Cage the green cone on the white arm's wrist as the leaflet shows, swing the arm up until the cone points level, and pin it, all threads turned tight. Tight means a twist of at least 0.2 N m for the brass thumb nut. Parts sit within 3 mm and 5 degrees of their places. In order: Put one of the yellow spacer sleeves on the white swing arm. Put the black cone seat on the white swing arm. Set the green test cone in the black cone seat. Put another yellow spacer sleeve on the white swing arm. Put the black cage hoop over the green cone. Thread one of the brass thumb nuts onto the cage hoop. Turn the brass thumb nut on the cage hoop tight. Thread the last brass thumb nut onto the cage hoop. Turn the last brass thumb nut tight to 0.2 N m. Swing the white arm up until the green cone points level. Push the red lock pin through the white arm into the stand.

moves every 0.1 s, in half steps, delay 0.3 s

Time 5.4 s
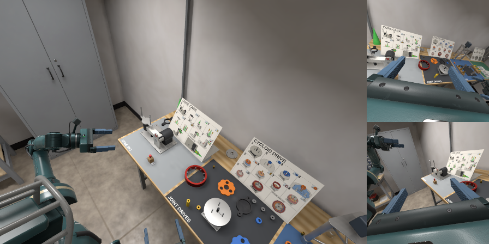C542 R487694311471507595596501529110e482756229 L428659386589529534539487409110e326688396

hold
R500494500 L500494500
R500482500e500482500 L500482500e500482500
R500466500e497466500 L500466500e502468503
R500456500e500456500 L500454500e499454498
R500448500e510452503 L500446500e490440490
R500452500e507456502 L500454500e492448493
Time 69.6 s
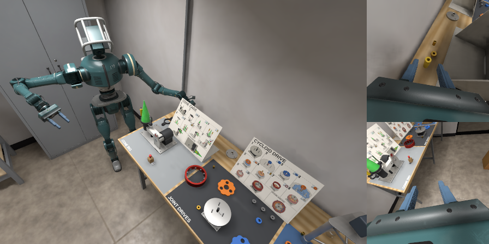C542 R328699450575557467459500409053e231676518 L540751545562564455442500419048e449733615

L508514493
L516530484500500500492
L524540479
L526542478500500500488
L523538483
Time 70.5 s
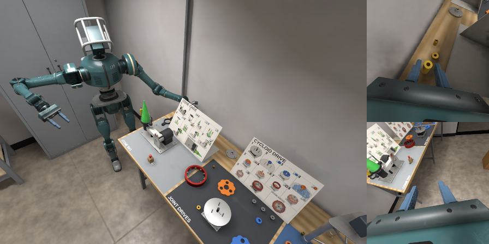C542 R328699450575557467459500409053e231676518 L546762539562564455442500419033e451731608

hold
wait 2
L500500500502500501476
L497500501
hold
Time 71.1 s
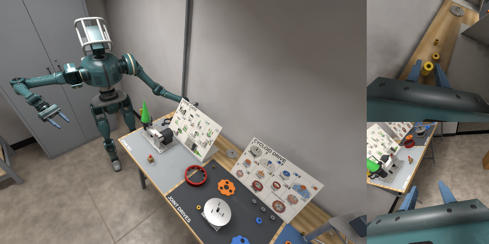C542 R328699450575557467459500409053e231676518 L547763539562564455442500419033e452731607

L500500500
hold
hold
hold
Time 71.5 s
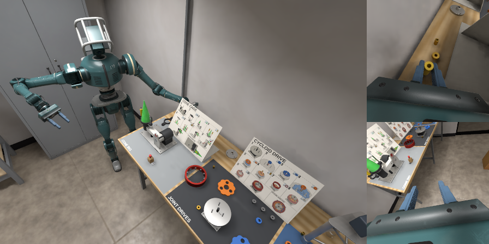C542 R328699450575557467459500409053e231676518 L547763539562565456442500419019e452731607

hold
L491478504
L479458509
L456458521500504500500e478518538
L435468530498506499500
L422474532497508501500
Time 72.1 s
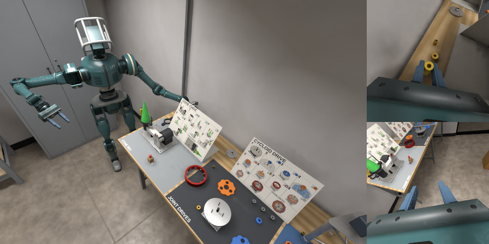C542 R328699450575557467459500409053e231676518 L545760539562565456442500419019e451731607

L418472531499510502500
L416468526500514500500
L413462519500518500500
L412454512500522500500
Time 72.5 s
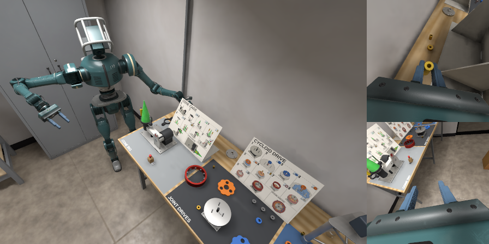C542 R328699450575557467460500409053e231676518 L531753546560564452438500422019e445736619

L412448505499526502500
L409442494501530503500
L409440485502534501500e504486525
L415440475500536500500
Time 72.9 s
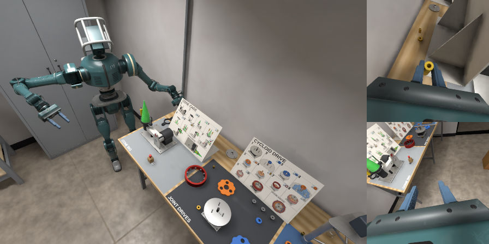C542 R328699450575557467460500409053e231676518 L514745549554564445429500429019e438737632

L421442464499536502500
L430444453499538502500
L436446447500538500500
L441448446500538500500
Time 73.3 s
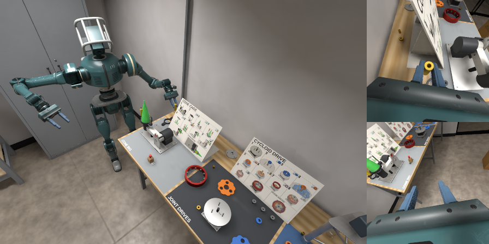C542 R328699450575557467459500409053e231675518 L492731546538564433413500451019e439734638

L441448441499538502500
L443450442499538502500
L445450443500536500500
L448454445498536499500e537478438
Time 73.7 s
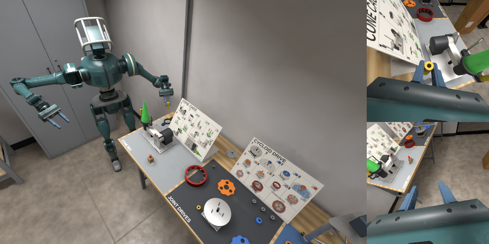C542 R328699450575557467459500409053e231675518 L480720536520564426403500474019e448728634

L450458446497536501500
L454462448499538502500
L460466449500538500500
L463472451498536499500
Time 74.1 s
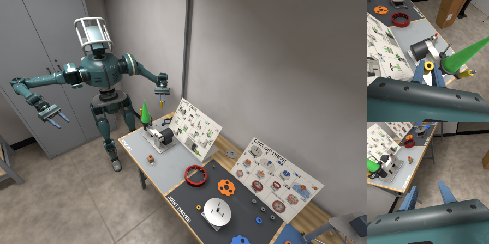C542 R328699450575557467459500409053e231676518 L466709522496564424400500505019e459722623

L465476452497536501500
L468480454499536502500
L472482456500536500500
L474484457498534499500
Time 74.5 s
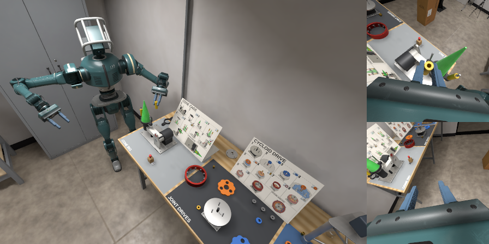C542 R328699450575557467459500409053e231676518 L458703512477564427405500530019e464717608

L474488457498534499500
L477498464498530499500
L483508474500522500500
L492514486500512500500
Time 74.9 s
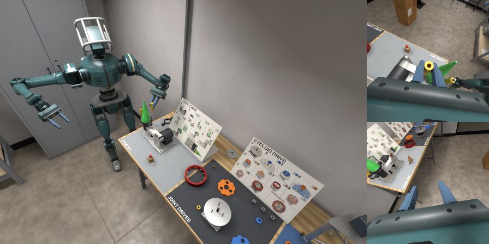C542 R328699450575557467459499409053e231676518 L451698501456564437418500558019e465713593

L498514496
L498512499
L500506500500500500500
L500502500
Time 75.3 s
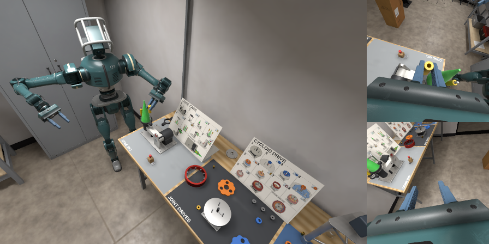C542 R328699450575557467459500409053e231676518 L448700496447564444427501569019e463711585

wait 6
L500502500
L498506499
L498510499501500498500
L497512498
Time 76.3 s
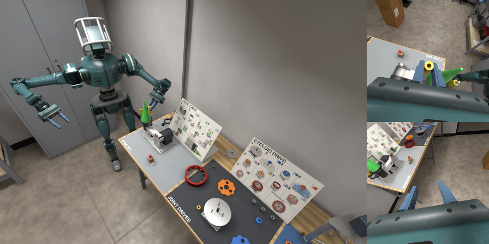C542 R328699450575557467459500409053e231676518 L448701496447564444427501569019e463711585

L497512498
L498510499501502498500e493508496
L500510500
L501512498
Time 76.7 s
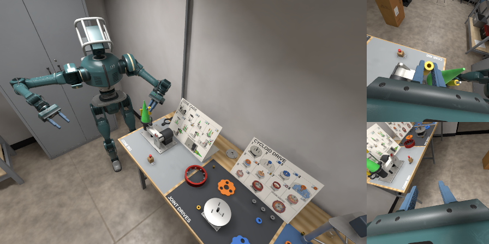C542 R328699450575557467459500409053e231676518 L447703496448564444427501569019e463712586

L498512499
L500510500
L500508500
hold
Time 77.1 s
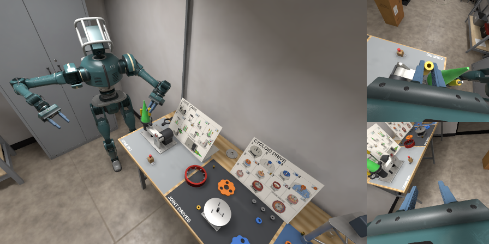C542 R328699450575557467459500409053e231676518 L447705496448565445428501569019e462714585

hold
hold
L500520500
L500542500
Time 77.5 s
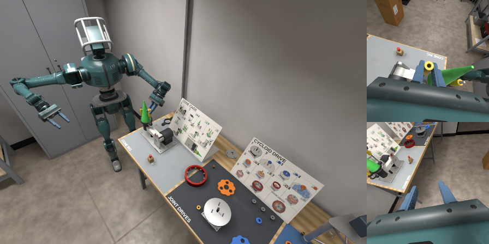C542 R328699450575557467459500409053e231676518 L447707496448565445428501569019e461714586

L500554500
L500558500
L500554500
L500544500
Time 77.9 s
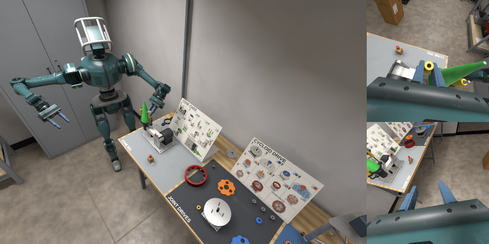C542 R328699450575557467459500409053e231676518 L447713496448565445428501569019e461716588

L500530500
L500516500
L500508500
L500504500
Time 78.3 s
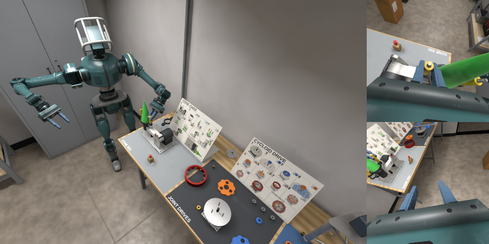C542 R328699450575557467459500409053e231676518 L447723496448565445428501569019e459720591

L500504500
hold
hold
L500502500500500500510
L502502501
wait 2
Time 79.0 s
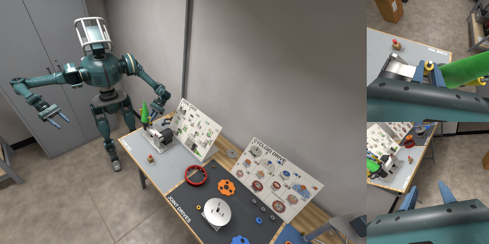C542 R328699451575557467459500409053e231676518 L447725496448565445428501569019e458721592

hold
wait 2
L508480509
L521460524500498500506
L538460547503490499500e516490532
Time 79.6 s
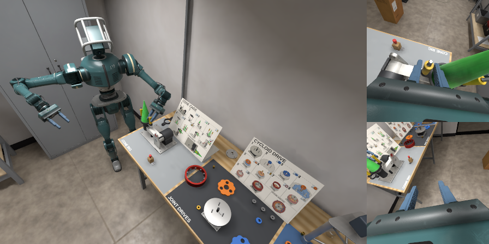C542 R328699450575557467459500409053e231676518 L447725496448565445428501569029e458721592

L548478564504480500511
L552506571503472499500
L551530573504468498511
L549544576505466499500e488510601
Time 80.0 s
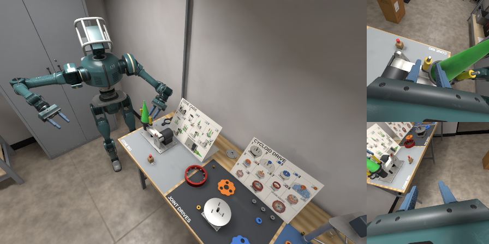C542 R328699450575557467459500409053e231676518 L452719501450565443426501567035e461719596

L548548578505468499513e478510598
L545556579505472499500e472508593
L540564576505478499513e468508585
L533570572506484497500e463508573
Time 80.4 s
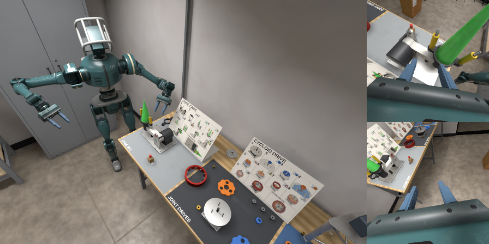C542 R328699450575557467460500409053e231676518 L463724518465568435412500548054e461721616

L527574570506488497513e460510562
L523578568505490499500e458512554
L519578564507494500509e461512544
L515564550505496499500
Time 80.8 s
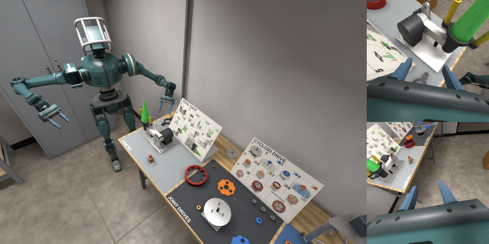C542 R328699450575557467460500409053e231676518 L472737534478571433405500531076e454723635

L512550539504498498500
L508532526503498499500
L504518514
L500508507
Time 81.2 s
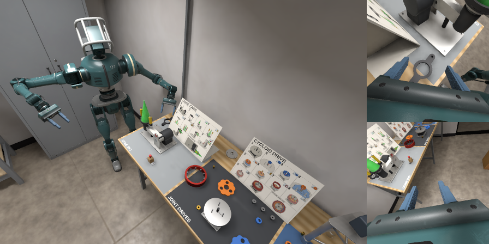C542 R328699451575557467459500409053e231676518 L476751547482573435404500527094e445725645

L500504504
hold
hold
hold
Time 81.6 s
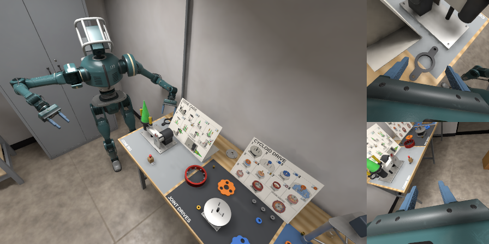C542 R328699450575557467459500409053e231676518 L477758552483574435403500525094e443726647

L501500498
hold
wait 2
L500516491
L501532482501500498495
